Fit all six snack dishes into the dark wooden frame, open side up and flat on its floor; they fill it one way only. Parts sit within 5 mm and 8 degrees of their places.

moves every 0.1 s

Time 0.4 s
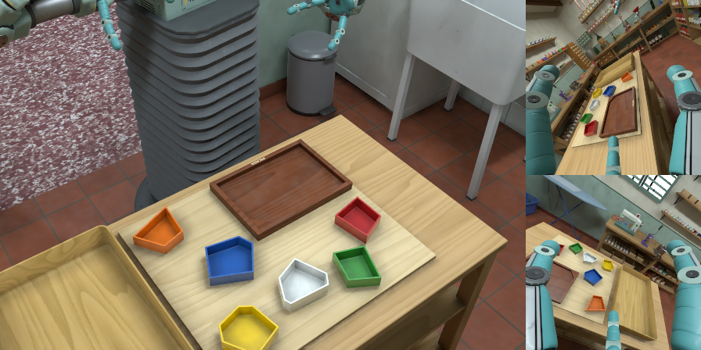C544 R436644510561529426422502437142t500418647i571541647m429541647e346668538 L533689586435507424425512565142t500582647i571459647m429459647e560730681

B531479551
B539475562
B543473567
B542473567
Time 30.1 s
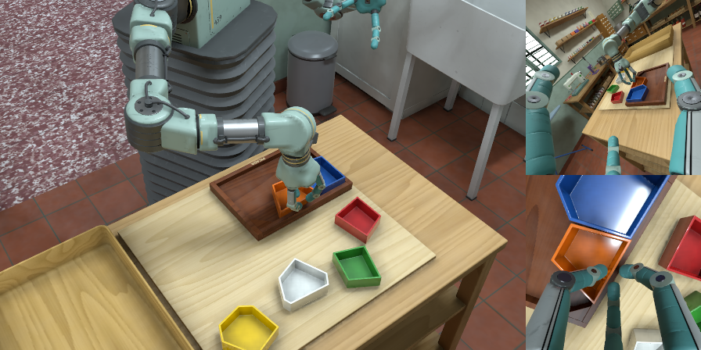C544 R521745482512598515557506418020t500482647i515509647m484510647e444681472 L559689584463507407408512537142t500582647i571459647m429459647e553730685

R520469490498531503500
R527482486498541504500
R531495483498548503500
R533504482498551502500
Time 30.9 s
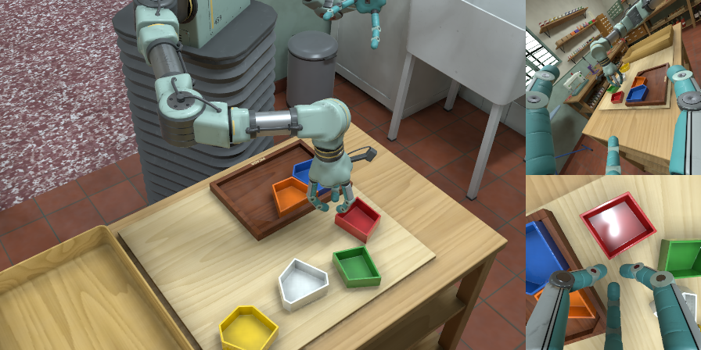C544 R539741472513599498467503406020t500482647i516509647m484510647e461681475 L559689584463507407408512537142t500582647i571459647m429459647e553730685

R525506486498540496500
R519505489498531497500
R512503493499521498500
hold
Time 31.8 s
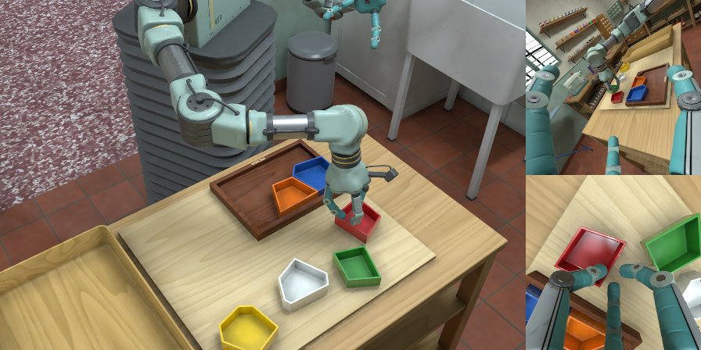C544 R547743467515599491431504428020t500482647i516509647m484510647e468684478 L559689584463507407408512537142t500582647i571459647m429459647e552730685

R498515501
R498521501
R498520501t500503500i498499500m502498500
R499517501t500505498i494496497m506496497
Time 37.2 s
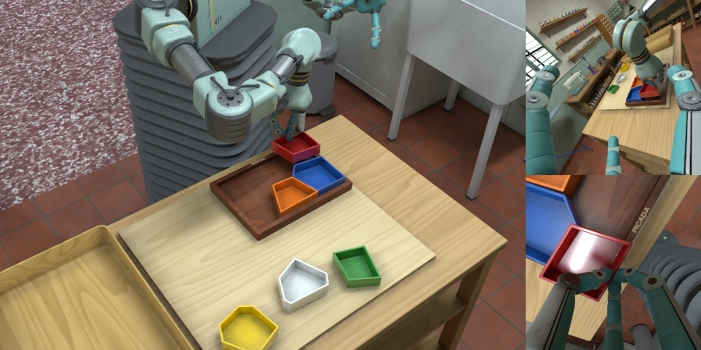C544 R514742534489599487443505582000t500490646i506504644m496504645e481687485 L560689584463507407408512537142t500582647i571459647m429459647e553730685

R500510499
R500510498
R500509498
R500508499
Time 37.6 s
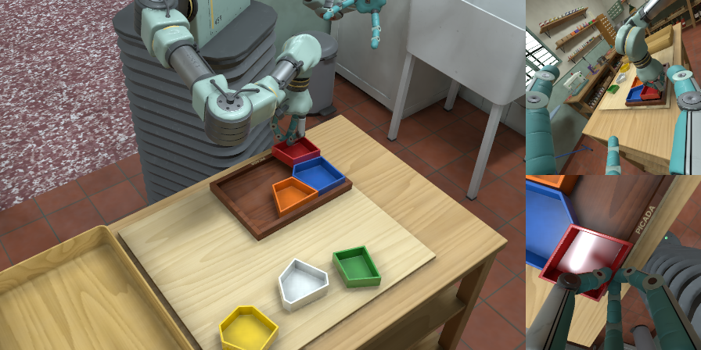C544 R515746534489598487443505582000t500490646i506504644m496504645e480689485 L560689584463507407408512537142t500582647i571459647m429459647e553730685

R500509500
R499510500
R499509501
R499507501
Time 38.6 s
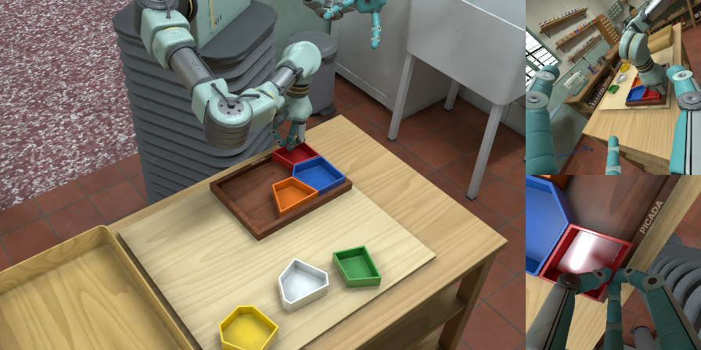C544 R515750534489599487443505582000t500490646i506504644m496504645e480692485 L560689584463507407408512537142t500582647i571459647m429459647e553730685

hold
Rt500513493i485491490m516490489
Rt500500501i499500500m501500500
Rt500499500i501501500m499501500
Rt500498499i502501499m498501499
R499500500t500498499m498501499
hold
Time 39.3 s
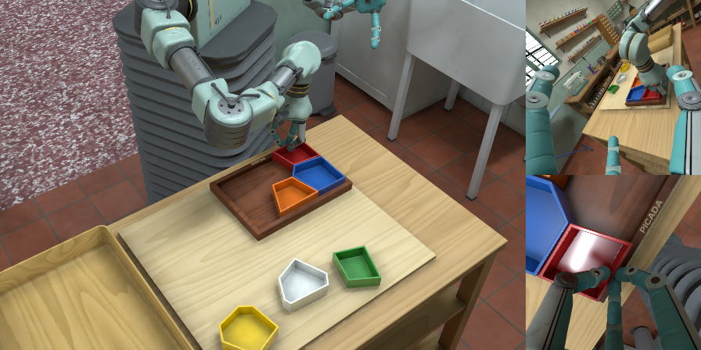C544 R515750534489598487443505582005t500487646i508506645m494506646e480692485 L560689584463507407408512537142t500582647i571459647m429459647e553730685

Rm499500500
hold
R499498500t500497500i505502501m493503500
R499496500i506503502m492503501
R499488500t500497501i506503502
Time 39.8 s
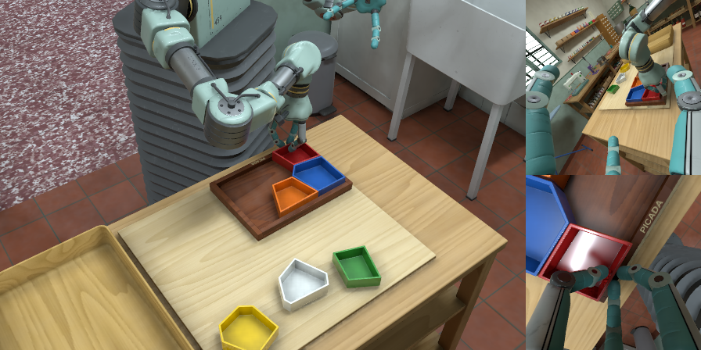C544 R515750534489599487443505582015t500483646i513508645m487508646e480692485 L560689584463507407408512537142t500582647i571459647m429459647e553730685

R499475500t500498501m496501501
R499464491499503498500
R501457474497508494500
R502460454496515489500
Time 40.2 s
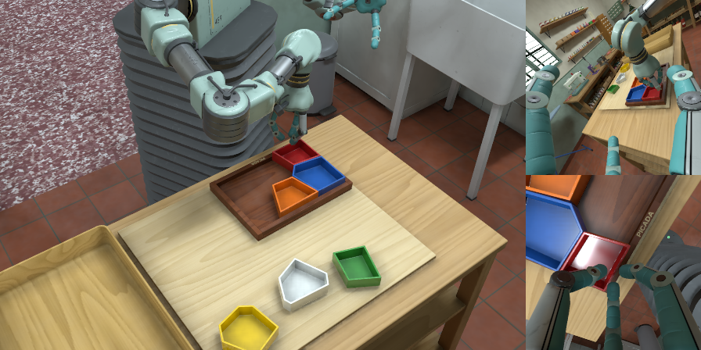C544 R516740530492599486447508584019t500482647i515509646m485509646e479686483 L560689585463507407408512537142t500582647i571459647m429459647e553730685

R503469434495522484500
R503481421495527481500
R504491412495529480500
R504498409496530479500
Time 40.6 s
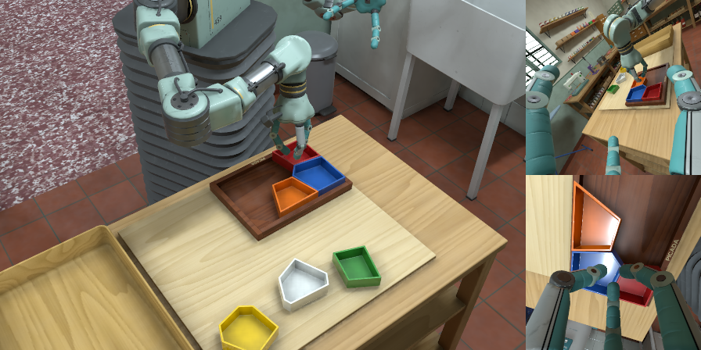C544 R518734506506598482475519595020t500482647i515509646m485509646e461681475 L559689584463507407408512537142t500582647i571459647m429459647e553730685

R504503408497530479500
R504506408499530479500
R504509408500530479500
R504512408502529479500
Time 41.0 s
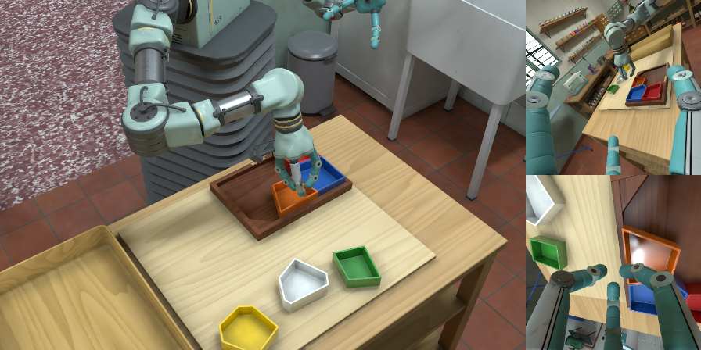C544 R521736477521595477511521597020t500482647i515509646m485509646e442685472 L559689584463507407408512537142t500582647i571459647m429459647e553730685

R505515409503529479500
R505516413504527480500
R504516420504525482500
R504514434504521485500
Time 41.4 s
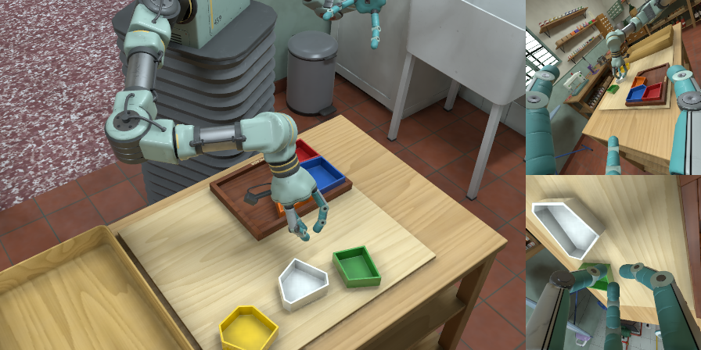C544 R523741450533591474541511590020t500482647i515509646m485509646e434690473 L559689584463507407408512537142t500582647i571459647m429459647e553730685

R503511449503516488500
R502508467502511492500
R501504483501506495500
hold
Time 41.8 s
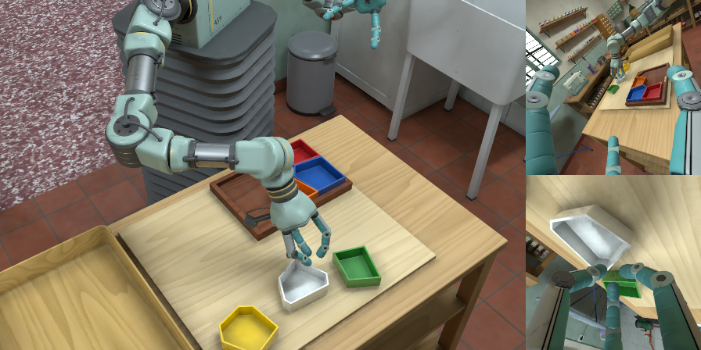C544 R524744439537588472553505585020t500482647i515509646m485509646e433693473 L559689584463507407408512537142t500582647i571459647m429459647e553730685

hold
hold
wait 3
R501498503
hold
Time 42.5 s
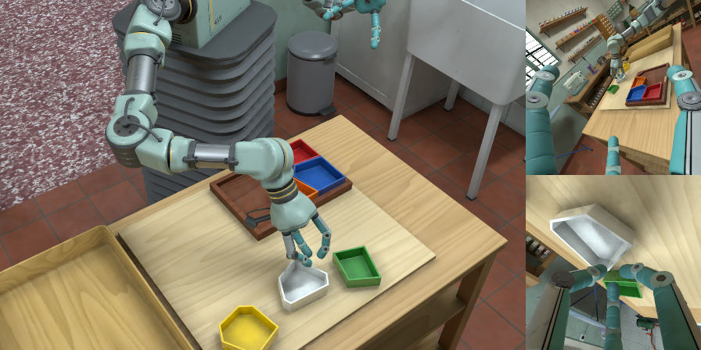C544 R524744439538588472553504585020t500482647i515509646m485509646e433694473 L559689584463507407408512537142t500582647i571459647m429459647e553730685

hold
hold
hold
R499507501
R499516500501500500500
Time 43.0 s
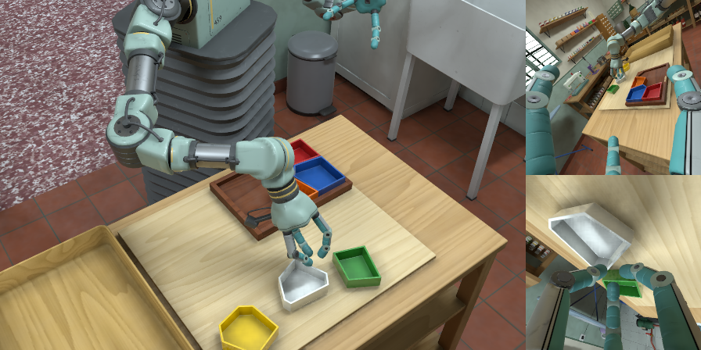C544 R525744439538588472553504585020t500482647i515509646m485509646e434694473 L559689584463507407408512537142t500582647i571459647m429459647e553730685

R499521500
R499520500t500503500i498499501m502499501
R499517501t500506498i495497498m506497498
R499513501t500503500i498499500m502499500
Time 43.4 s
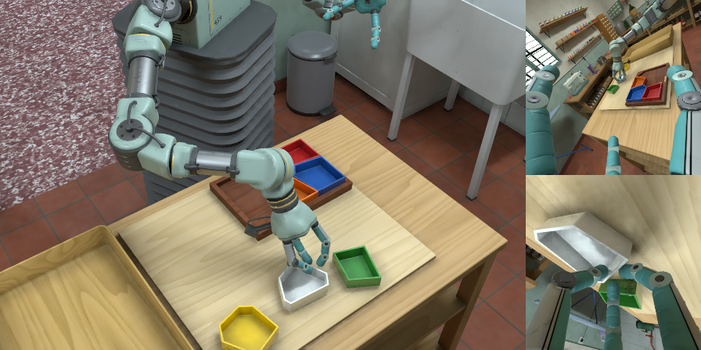C544 R524751439538589473553504585015t500485646i514508646m486508647e434697474 L559689584463507407408512537142t500582647i571459647m429459647e553730685

R499508502t500504500i496498500m504498500
Rt500503501
Rt500504500i497498500m504498500
Rt500499500i496497500m504497500
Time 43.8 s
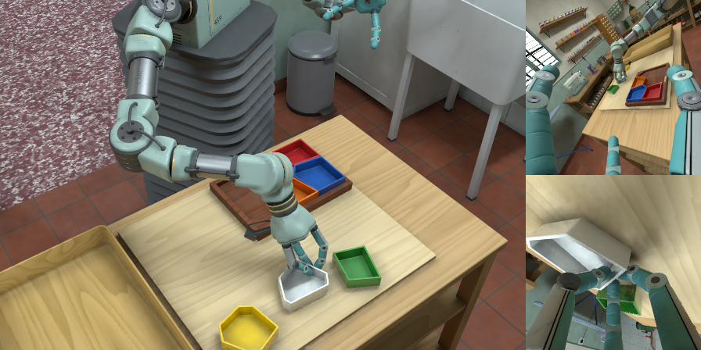C544 R524753439538588473553504585008t500488647i510506647m490506647e434698474 L559689584463507407408512537142t500582647i571459647m429459647e553730685

Ri500499500m504497500
Ri501500500m505497500
Rt500502499i498499499m503498499
Rt500513494i485491491m514492490
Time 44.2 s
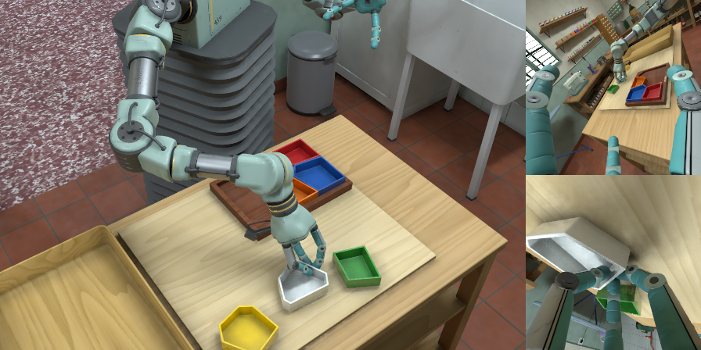C544 R524753439538589473553504585005t500487647i509505646m494504647e434698474 L559689584463507407408512537142t500582647i571459647m429459647e553730685

Rt500522487i474485480m524485479
R500496501t500527482i470482473m529482471
R500486501t500525483i471483474m528482473
R499473502
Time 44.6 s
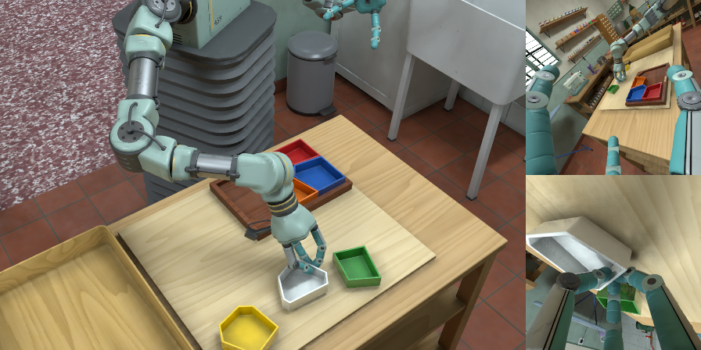C544 R524753439538589473553504585000t500489646i506504645m496504645e434698474 L559689584463507407408512537142t500582647i571459647m429459647e553730685

R496459506500497500500
R490451514500491500500
R479455529499480500500
R469465545499469500500
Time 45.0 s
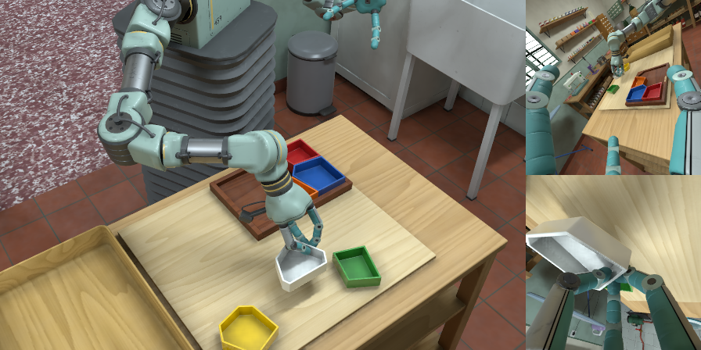C544 R522740442540589476546503589000t500489645i506504645m495504645e430692473 L559689584463507407408511537142t500582647i571459647m429459647e553730685

R460478558500460500500
R456488565500456500500
R455495568500454500500
R456499569500453499500
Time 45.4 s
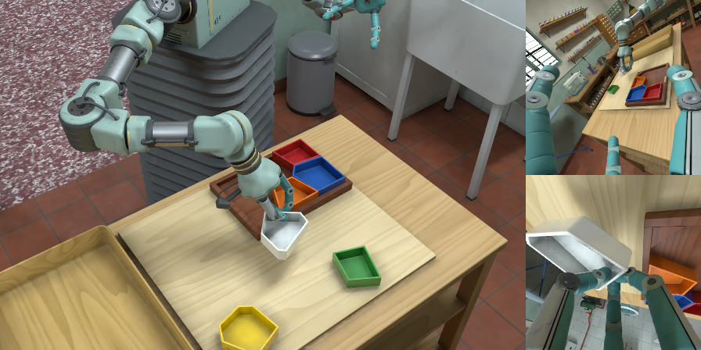C544 R508735463546589497498504600000t500489645i505504645m495504645e413684474 L559689584463507407408512537142t500582647i571459647m429459647e553730685

R457502568501453499500
R458504566501454500500
R461504560501458500500
R466504552500464500500
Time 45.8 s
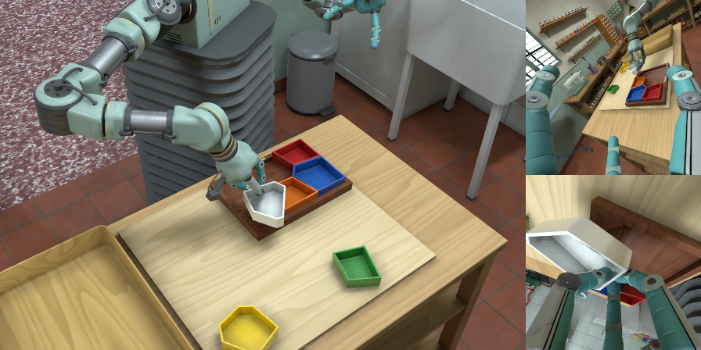C544 R495737483543588519453504588000t500489645i505504645m495504645e401676478 L559689584463507407408512537142t500582647i571459647m429459647e553730685

R473503541500472500500
R480502531500479500500
R488501519
hold
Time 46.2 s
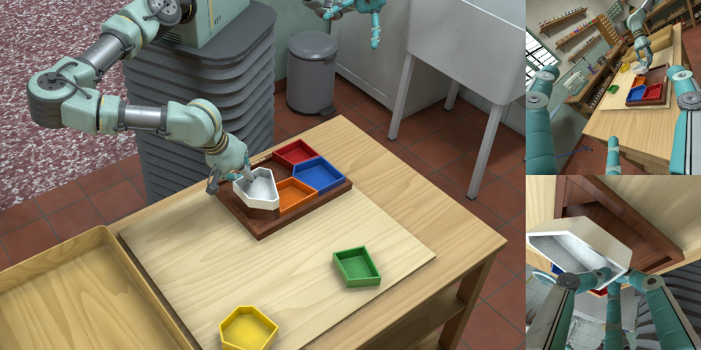C544 R489738493537588528435503576000t500489645i505504645m495504645e398673479 L559689584463507407408512537142t500582647i571459647m429459647e553730685

R498499505500497499500
hold
R499498502
R499498501500500500500
hold
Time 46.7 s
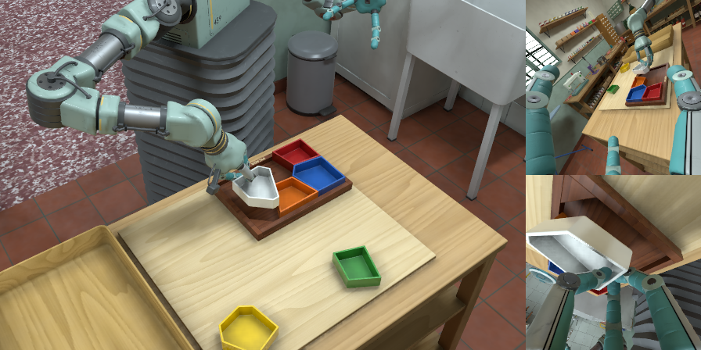C544 R489738493537588529433504574000t500489645i505504645m495504645e397673479 L559689584463507407408512537142t500582647i571459647m429459647e553730685

hold
R500503502498501499500
R500509503496502499500
R499512503496502499500
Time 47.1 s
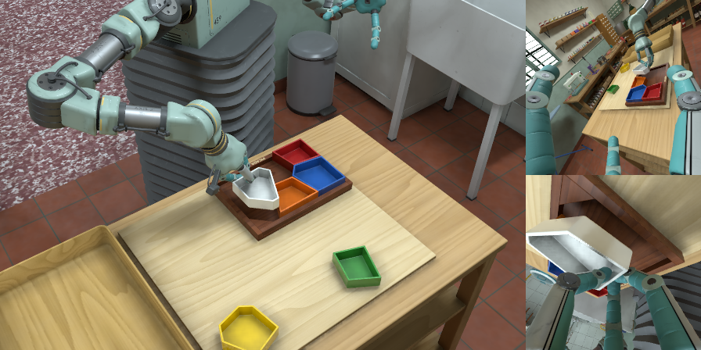C544 R489739493538588528434505575000t500489645i505504645m495504645e397673479 L559689584463507407408512537142t500582647i571459647m429459647e553730685

R499512502
R499511502
R500510502
R500509502
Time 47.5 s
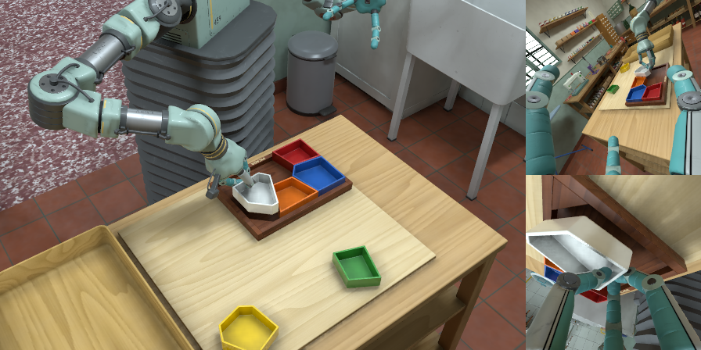C544 R489744494538589526435506576000t500489645i505504645m495504645e398674479 L559689584463507407408512537142t500582647i571459647m429459647e553730685

R501509502
R500508502
R500508501
R500508501
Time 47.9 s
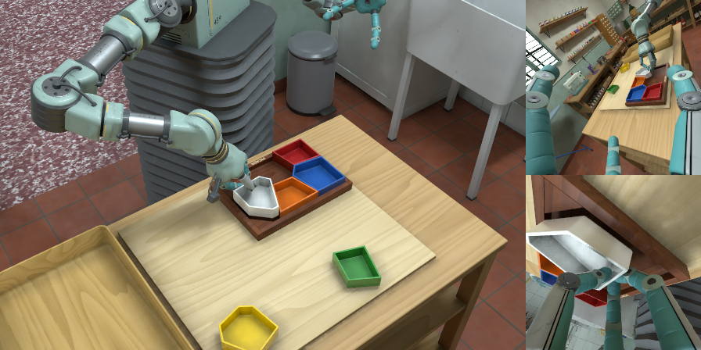C544 R489747494538589526435506576000t500489645i505504645m495504645e398675479 L559689584463507407408512537142t500582647i571459647m429459647e553730685

R500509501
R500509500
R500507499
R500504498
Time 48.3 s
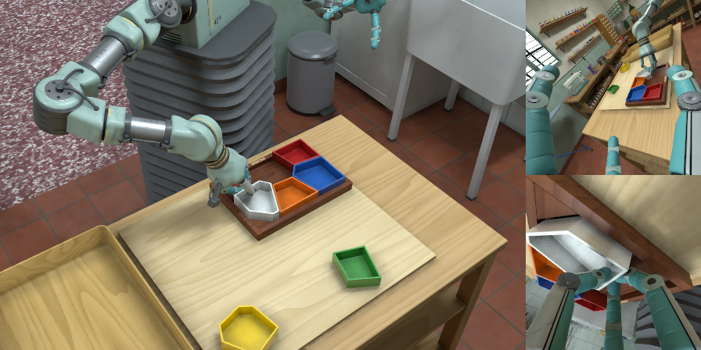C544 R489750493538589526435506576000t500489645i505504645m495504645e399676478 L559689584463507407408512537142t500582647i571459647m429459647e553730685

R500501497
hold
hold
hold
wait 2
